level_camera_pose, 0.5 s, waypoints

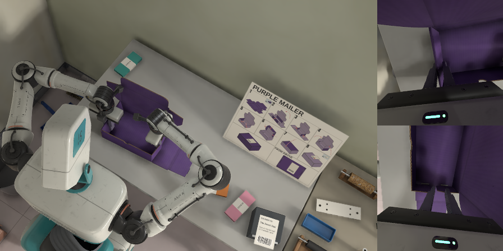R 40 1609 677, 8 99 15, 45 -17 88, 32. L -178 1651 742, 0 100 0, 90 0 -45, 16. Base. Camera 1686, 9 91 42, 100 -9 0
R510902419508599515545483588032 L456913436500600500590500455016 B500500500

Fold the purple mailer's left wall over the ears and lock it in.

R510905419507599514546484588032 L456913436500600500589500455000
